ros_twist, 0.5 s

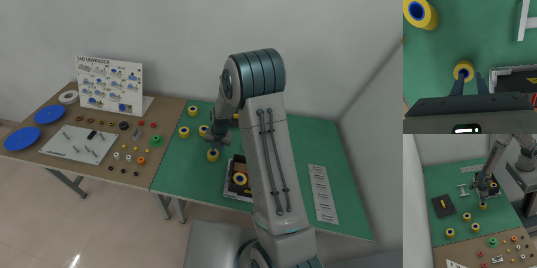R 505 173 867, 0 0 -100, -6 -100 0, 27. Base. Camera 0 163 1570, 64 11 -76, 17 -99 0

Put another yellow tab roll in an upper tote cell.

twist: {linear: {x: -0.003, y: -0.003, z: -0.027}, angular: {x: 0.02, y: 0.00, z: 0.00}}
gripper: {position: 0.027}
cmd_vel: {linear: {x: 0.000, y: 0.000}, angular: {z: 0.000}}
